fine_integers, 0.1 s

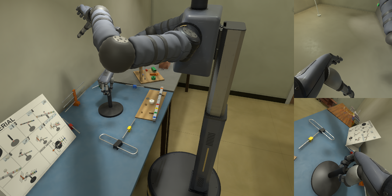R 509 58 134, 0 -1 -100, 15 99 -1, 17, tips 13 28 124, 24 60 125, 7 61 126, -10 40 64, -21 39 58. L 547 164 546, 79 -11 -61, -26 84 -48, 96, tips 15 12 123, 21 -106 124, 4 -106 125, -13 -107 122, -28 -104 102. Camera -51 993 792, 27 -79 -55, -95 -32 0
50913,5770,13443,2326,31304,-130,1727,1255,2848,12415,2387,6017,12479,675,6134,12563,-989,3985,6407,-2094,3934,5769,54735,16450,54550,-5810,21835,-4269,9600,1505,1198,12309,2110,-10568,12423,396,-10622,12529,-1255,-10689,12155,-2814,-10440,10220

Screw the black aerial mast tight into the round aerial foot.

50942,5883,13477,2821,31309,-143,164,1750,5116,11660,2170,5046,12147,547,4852,11971,-989,3984,6116,-2056,3930,5647,54779,16526,54521,-5815,21838,-4268,9600,1501,1195,12310,2112,-10562,12425,395,-10616,12531,-1257,-10692,12153,-2815,-10437,10222
